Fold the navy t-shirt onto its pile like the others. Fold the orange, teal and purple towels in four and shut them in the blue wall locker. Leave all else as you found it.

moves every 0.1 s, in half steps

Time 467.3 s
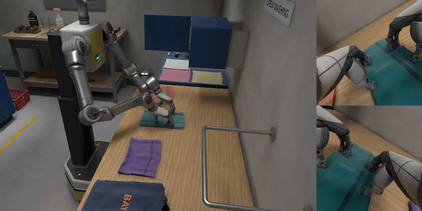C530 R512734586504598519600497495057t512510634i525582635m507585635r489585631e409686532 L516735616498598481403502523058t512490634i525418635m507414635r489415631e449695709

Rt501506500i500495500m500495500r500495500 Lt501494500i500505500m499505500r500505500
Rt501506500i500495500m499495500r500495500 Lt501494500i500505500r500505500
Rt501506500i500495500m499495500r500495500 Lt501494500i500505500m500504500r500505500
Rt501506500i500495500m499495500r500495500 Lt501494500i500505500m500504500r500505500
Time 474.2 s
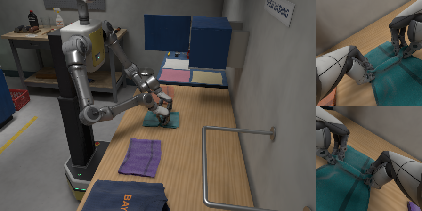C530 R512733586503598519600498495004t516534635i525552635m506556635r489548630e409686532 L516733616497598481403502523006t515469634i524449635m505446635r488448631e450695709

R498486500t505537484 L499486504500500498500t505462485
R498480500500500498500t505537484m500490495 L499482504t505462485r500504498
R498472500499500496500t505537484 L498472501499500496500t505463485
R498464500500500494500t505537484i494480490 L500464502499500496500t505463485
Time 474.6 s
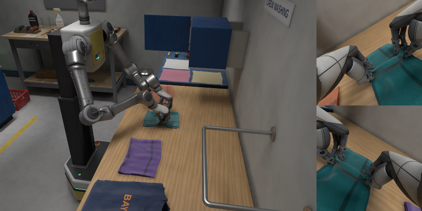C530 R512729586505598519600497494004t516534635i525553635m506555635r489548630e409685531 L516729616499598481403504523005t515469634i524449635m505446636r488449631e450694709

R500458500500500494500t505537484 L499460504500498494500t505463485r501504498
R500456500500500494500t505537484 L501456502500500494500t505463485e514492503
R502456500499500496500t505537484 L501456502499500496500t505463485e516490504
R502454500499500496500t505537484 L501454502497500495500t505463485e516490502
